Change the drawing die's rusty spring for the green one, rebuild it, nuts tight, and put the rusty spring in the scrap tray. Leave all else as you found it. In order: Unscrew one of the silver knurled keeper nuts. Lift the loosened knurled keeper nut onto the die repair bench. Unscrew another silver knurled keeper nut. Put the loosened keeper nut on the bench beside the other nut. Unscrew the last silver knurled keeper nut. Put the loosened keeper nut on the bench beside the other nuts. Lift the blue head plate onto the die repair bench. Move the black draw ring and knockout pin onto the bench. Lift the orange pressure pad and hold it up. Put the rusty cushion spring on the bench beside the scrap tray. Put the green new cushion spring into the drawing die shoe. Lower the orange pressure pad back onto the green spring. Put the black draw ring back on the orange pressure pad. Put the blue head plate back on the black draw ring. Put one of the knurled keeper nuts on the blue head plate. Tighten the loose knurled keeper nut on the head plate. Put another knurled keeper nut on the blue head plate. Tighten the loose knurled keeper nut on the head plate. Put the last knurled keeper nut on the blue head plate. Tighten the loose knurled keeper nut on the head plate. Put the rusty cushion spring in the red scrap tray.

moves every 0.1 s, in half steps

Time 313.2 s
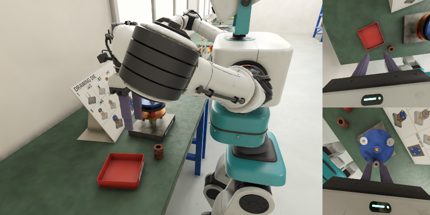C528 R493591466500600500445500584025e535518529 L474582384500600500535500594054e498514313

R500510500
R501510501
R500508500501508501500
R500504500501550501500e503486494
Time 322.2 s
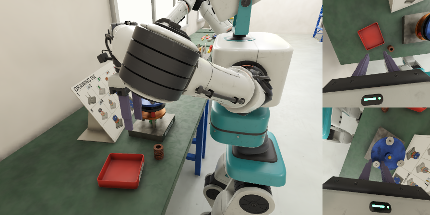C528 R493593466500600500400500500033e542494514 L474582384500600500535500594054e498514313

hold
R499500501500492500500
R500500500500452500500
R500500500500408500500
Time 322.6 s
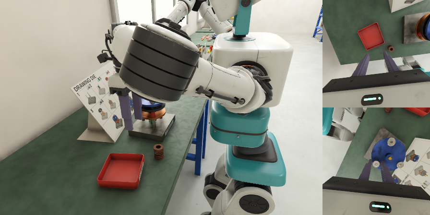C528 R493593466500600500401500485033e541496515 L474582384500600500535500594054e498514313

R500500500500388500500
R499500501500384500500
R500500500500384500500e491528522
R500500500500384500500
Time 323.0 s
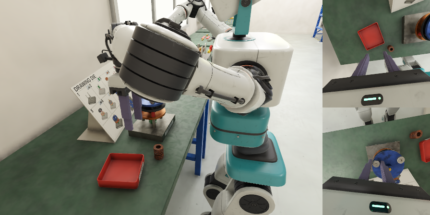C528 R493593467500600500448500415033e539503521 L474582384500600500535500594054e498514313

R500500500500384500500
R500500500500384500500
R500500500500384500500e494526514
R500500500500384500500
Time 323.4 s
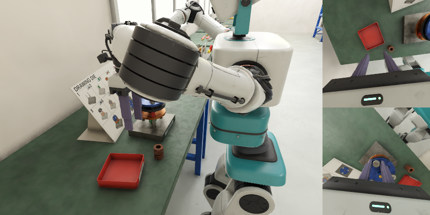C528 R493593467500600501533501405033e537509525 L474582384500600500535500594054e498514313

R499500499500384500500
R500500500500386500500e494524511
R500500500500386500500
R501500499499384499500e494522508
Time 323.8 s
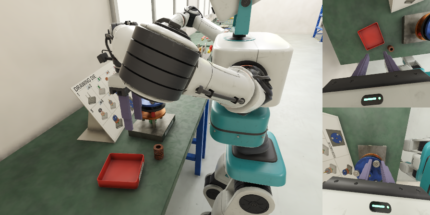C528 R493593467500600501589501454033e535515528 L474582384500600500535500594054e498514313

R500502500499384499500
R499500501500384500500
R500500500500384500500e494520505
R500500500500384500500
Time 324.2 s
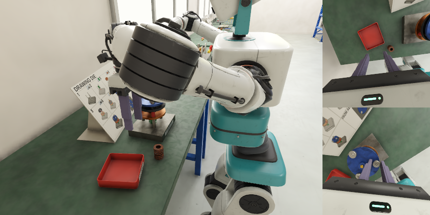C528 R493593466500600500587500550033e534520529 L474582384500600500535500594054e498514313

R500500500500384500500
R500502500500384500500e494518503
R500502500501386501500
R500500500501384501500
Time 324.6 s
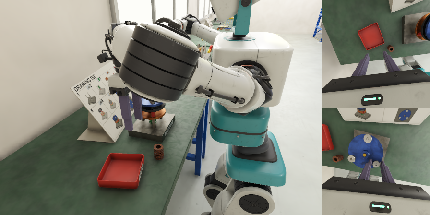C528 R493593467500600500518500598033e533525530 L474582384500600500535500594054e498514313

R500500500500384500500e494514500
R500500500500392500467
R501500499500432500500
R500500500501474499500
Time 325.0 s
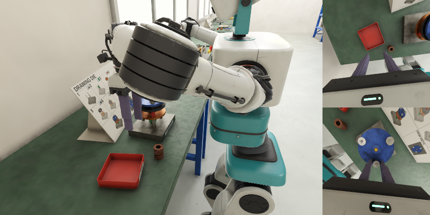C528 R493593467500600500447500585025e532528531 L474582384500600500535500594054e498514313

hold
hold
hold
hold
R500500500501550501500
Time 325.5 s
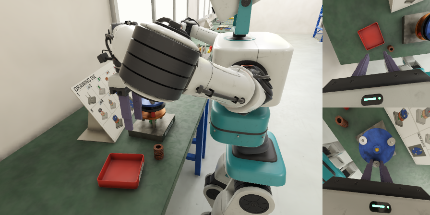C528 R493593467500600500449500586025e532528531 L474582384500600500535500594054e498514313

R500500500501598501500
R500500500500614500500e507480499
R500500500500616500500
R500500500500616500500
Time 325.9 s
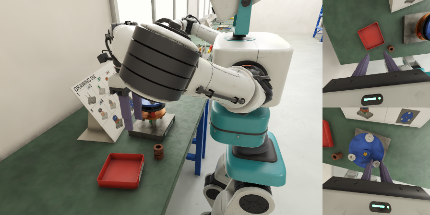C528 R493593467500600500533500594025e533524530 L474582384500600500535500594054e498514313

R500500500500616500500e506478495
R500500500500616500500
R500500500500616500500
R500500500500616500500e504476493
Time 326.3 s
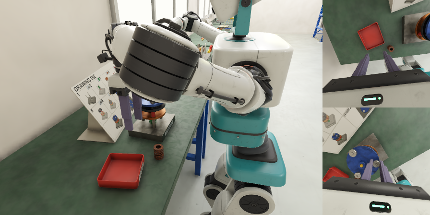C528 R493593466500600500594500535025e534520529 L474582384500600500535500594054e498514313

R500500500500616500500
R500500500500616500500
R500500500500616500500e507476490
R500500500500616500500
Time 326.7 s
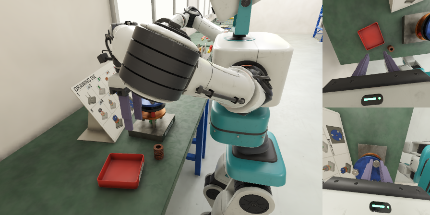C528 R493593466500600500587500450025e535515527 L474582384500600500535500594054e498514313

R500500500500616500500
R500500500500616500500e507472488
R500500500500616500500
R500500500500616500500
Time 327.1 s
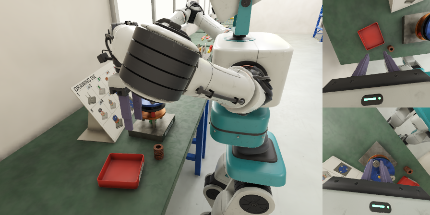C528 R493593467500600500527500404025e537509525 L474582384500600500535500594054e498514313

R500500500500616500500e508470485
R500500500500616500500
R500500500500616500500
R500500500500616500500e511466476
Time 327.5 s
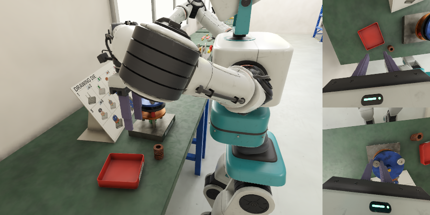C528 R493593467500600500443500418025e539503521 L474582384500600500535500594054e498514313

R500500500500616500500
R500500500500616500500
R500500500500608500510
R500500500500568500509
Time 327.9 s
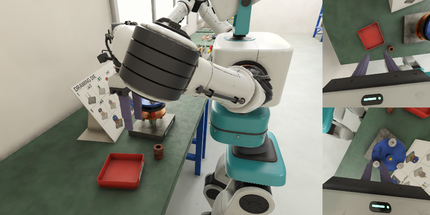C528 R493593467500600500400500496025e541496516 L474582384500600500535500594054e498514313

R500500500500524500500
hold
R500500500500492500500
R500500500500450500500
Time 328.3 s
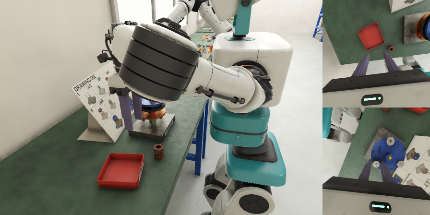C528 R493593466500600500400500493034e541495515 L474582384500600500535500594054e498514313

R500500500500406500500
R500500500500388500500e491528522
R500500500500386500500
R500500500500384500500
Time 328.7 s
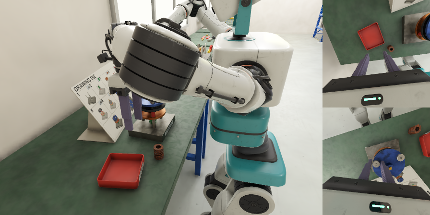C528 R493593466500600500438500421034e539502520 L474582384500600500535500594054e498514313

R500500500500384500500
R500500500500384500500
R500500500500384500500e492526515
R500500500500384500500
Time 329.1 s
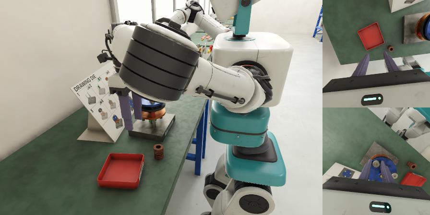C528 R493593467500600500522500402034e537509525 L474582384500600500535500594054e498514313

R500500500500384500500
R500502500500384500500e494524511
R500500500500386500500
R500500500500386500500
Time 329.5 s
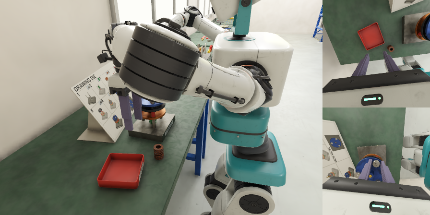C528 R493593467500600500589501454034e536514527 L474582384500600500535500594054e498514313

R500500500499384499500e494522508
R500500500500384500500
R500500500500384500500
R500502500500384500500
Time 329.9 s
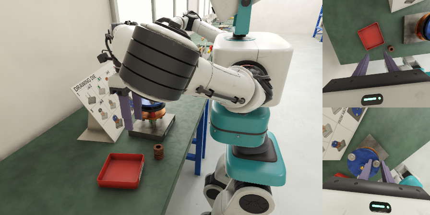C528 R493593467500600500596500529034e534520529 L474582384500600500535500594054e498514313

R499500499500384500500e494518503
R500500500500384500500
R500500500500384500500
R500500500501384499500e493516501
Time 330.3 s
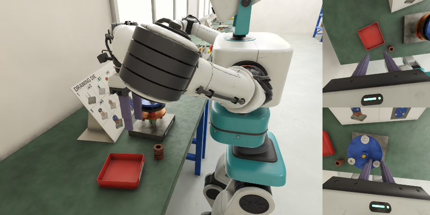C528 R493593467500600500528500596034e533524530 L474582384500600500535500594054e498514313

R500500500501384501500
R500500500501384501500
R500500500500392500467e497514503
R500500500501432499500
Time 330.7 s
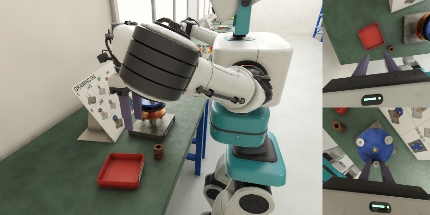C528 R493593467500600500450500586034e532528531 L474582384500600500535500594054e498514313

R500500500500476500500
R500500500500496500500
hold
hold
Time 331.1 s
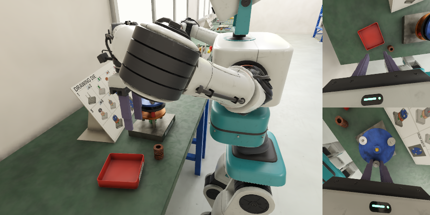C528 R493593467500600500445500584025e532528531 L474582384500600500535500594054e498514313

hold
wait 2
R500502500500548500500
R500502500500598500500
R500502500500616500500e504478496
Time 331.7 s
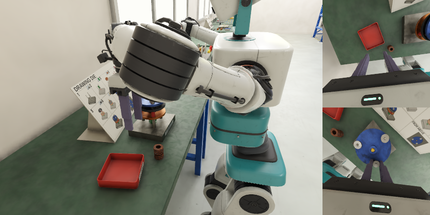C528 R493593467500600500468500595025e532527531 L474582384500600500535500594054e498514313

R500502500500616500500
R500502500500616500500
R500502500500616500500e506478495
R500502500500616500500
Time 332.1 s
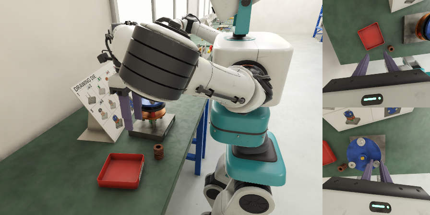C528 R493593467500600500562500579025e533522530 L474582384500600500535500594054e498514313

R500502500500616500500
R500502500500616500500
R500502500500616500500e506476492
R500502500500616500500
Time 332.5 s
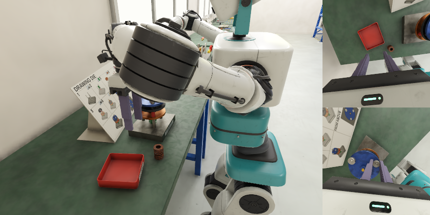C528 R493593466500600500600500502025e535518528 L474582384500600500535500594054e498514313

R500502500500616500500
R500502500500616500500
R500502500500616500500e506472489
R500502500500616500500
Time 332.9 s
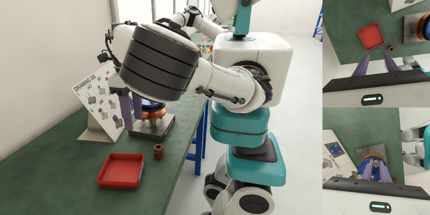C528 R493593467500600500565500424025e536513527 L474582384500600500535500594054e498514313

R500502500500616500500
R500502500500616500500e509472486
R500502500500616500500
R500502500500616500500
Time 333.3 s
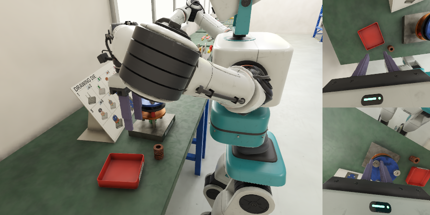C528 R493593467500600500494500400025e538507524 L474582384500600500535500594054e498514313

R500502500500616500500e509468480
R500502500500616500500
R500502500500616500500
R500502500500616500500
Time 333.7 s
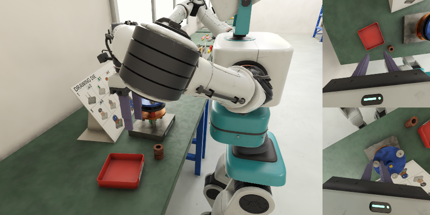C528 R493593467500600500413500450025e540500519 L474582384500600500535500594054e498514313

R500502500500608500510
R500502500500568500509
hold
hold
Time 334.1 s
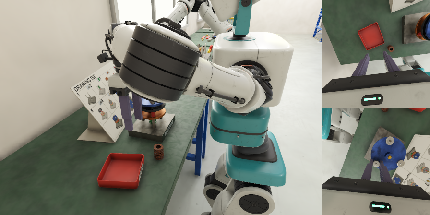C528 R493593467500600500400500500025e541496516 L474582384500600500535500594054e498514313

hold
hold
R500498500500492500500
R500498500500452500500e498508507
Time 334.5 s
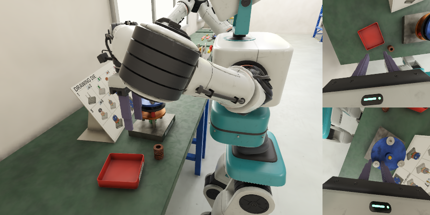C528 R493594467500600500400500498034e541496516 L474582384500600500535500594054e498514313

R499500499500408500500
R499500499500388500500
R500500500500384500500
R500500500500384500500
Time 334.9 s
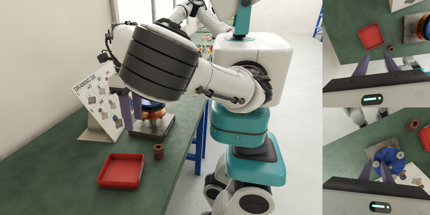C528 R493593466500600500430500428034e539503521 L474582384500600500535500594054e498514313

R500500500500384500500e492528518
R500500500500384500500
R500500500500384500500
R501502501500384500500e494526517
